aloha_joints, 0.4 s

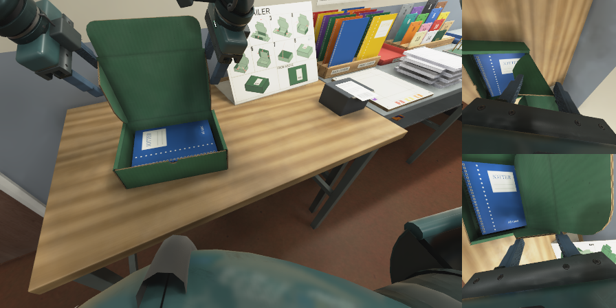R joints 123 31 -111 90 -75 60 -40, 570 -88 211, 44 27 -86, 88 6 47, 62. L joints 120 43 -105 92 103 -65 -47, 568 161 215, 44 -28 -86, 88 -4 47, 62. Torso joints 269. Base. Head -14 46. Camera 107 -19 397, 67 -17 -72, -24 -97 0
[2.096, 0.746, -1.841, 1.607, 1.804, -1.130, -0.829, 0.57, 2.153, 0.541, -1.935, 1.569, -1.306, 1.041, -0.703, 0.57, 0.269, 0.000, 0.000, 0.000, -0.245, 0.806]

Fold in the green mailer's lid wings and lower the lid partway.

[2.083, 0.747, -1.827, 1.600, 1.836, -1.126, -0.823, 0.56, 2.135, 0.547, -1.918, 1.560, -1.273, 1.038, -0.715, 0.57, 0.268, 0.000, 0.000, 0.000, -0.243, 0.803]
